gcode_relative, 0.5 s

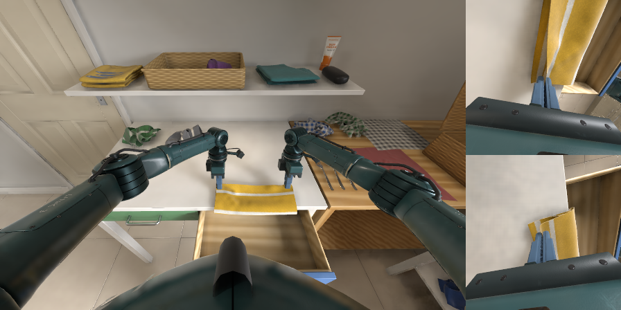R 519 -220 859, -26 -1 -97, -97 0 26, 2. L 516 53 860, -26 0 -97, -97 -2 26, 2. Base. Head 0 43. Camera 112 0 1403, 73 0 -68, 0 -100 0

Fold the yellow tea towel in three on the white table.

T1 G91 G1 X0.0 Y-0.1 Z0.0 A0.5 B-0.1 C0.0 S16.8
T2 G91 G1 X0.0 Y0.8 Z-0.1 A0.0 B0.0 C0.0 S16.9
